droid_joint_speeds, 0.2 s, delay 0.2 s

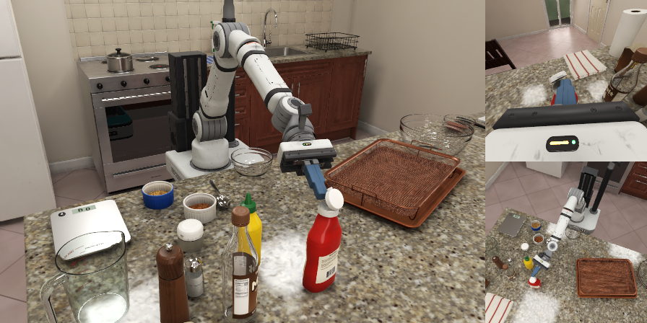R joints 4 28 87 83 -11 102, 826 -98 216, 88 -25 -40, -27 -96 0, 0. Torso joints 435. Camera 1319 -542 589, -79 43 -43, 47 88 1

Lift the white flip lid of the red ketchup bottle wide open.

[-0.02, 0.13, -0.43, 2.10, -0.37, -2.09, 1.00, 0.000]
